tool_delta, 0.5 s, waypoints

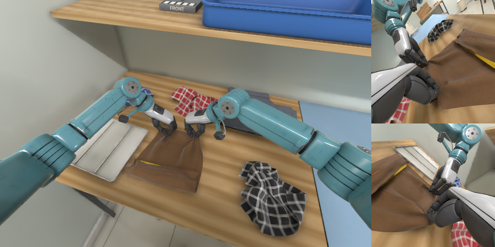R 34 501 381, 0 100 0, -86 0 50, 0, tips 15 44 122, 20 57 125, 4 54 123. L -81 520 409, 0 100 1, -100 0 8, 0, tips 15 -45 121, 21 -56 125, 4 -56 124. Base. Head 9 49. Camera 1323, 0 75 66, 100 0 0

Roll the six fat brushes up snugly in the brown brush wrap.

R505501486500500500501t502513495i500488495m501496499 L507502478500501500500t502488496i499510496m500502499 B500500500
